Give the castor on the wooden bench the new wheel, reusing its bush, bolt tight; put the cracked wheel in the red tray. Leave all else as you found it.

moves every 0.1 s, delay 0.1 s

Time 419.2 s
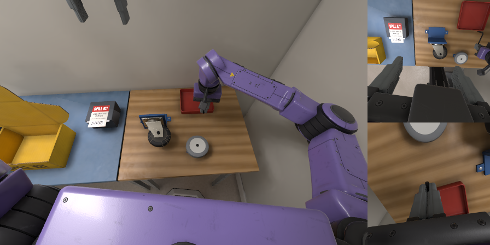C560 R521632339501600499400501508006e593587297 L453550348500600500600500492094e409519281 E505560

B500500543
L502500500 B500500527
R502500500
R503500500 L504500500
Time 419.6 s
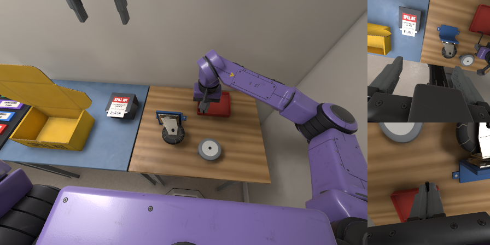C560 R522632339501600499400501508006e593587297 L453550348500600500600500492094e409519281 E505560

hold
R502500499
hold
hold
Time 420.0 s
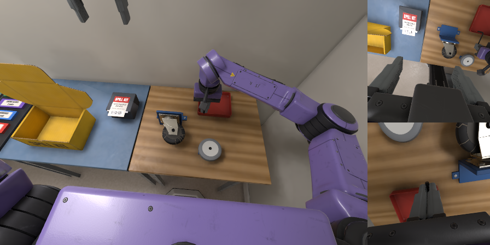C560 R522632339500600499400501508006e593587297 L453550348500600500600500491094e408519281 E505560

hold
L501499500
hold
hold
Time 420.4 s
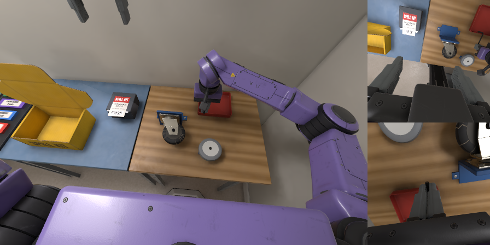C560 R522632339501600499400501508006e593587297 L453550349500600500600500491094e409519281 E505560

hold
hold
R498499498497507500500 L506511496500499496460
R496499496494515501500 L514523491500498492460
